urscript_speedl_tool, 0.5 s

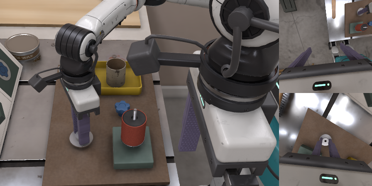R -94 645 549, 0 100 0, -43 0 90, 27. L 100 381 245, 0 100 0, -9 0 100, 128. Base. Camera 685, 5 68 73, 100 -7 0

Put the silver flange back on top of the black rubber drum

speedl(in_tool([-0.057, -0.043, -0.174, 0.00, 0.00, 0.00]), a=5) # right
rq_move(255) # right
speedl(in_tool([0.000, 0.000, 0.000, 0.00, 0.00, 0.00]), a=5) # left
rq_move(0) # left
set_base([0.000, 0.000, 0.000])
